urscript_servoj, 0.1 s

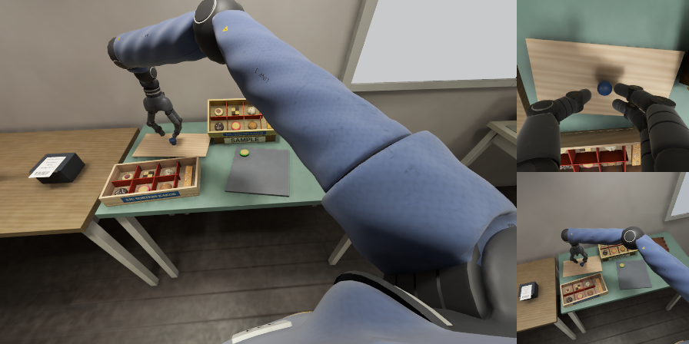R joints 104 -2 -129 47 -69 37 -105, 1011 13 85, -1 -1 -100, -41 -91 1, 36, tips 0 -30 177, 15 28 178, -15 28 178. Torso joints 635. Base. Camera 132 -36 632, 63 -29 -72, -42 -91 0
servoj([1.8103, -0.0431, -2.2563, 0.8139, -1.2084, 0.6388, -1.8309])
rq_move(194)
set_thumb([0.000, -0.030, 0.177])
set_index([0.015, 0.028, 0.178])
set_middle([-0.015, 0.028, 0.178])
set_torso([0.635])
set_base([0.000, 0.000, 0.0000])

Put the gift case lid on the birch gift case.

servoj([1.8055, -0.0423, -2.2552, 0.8157, -1.2041, 0.6324, -1.8272])
set_base([0.000, 0.000, -0.0001])
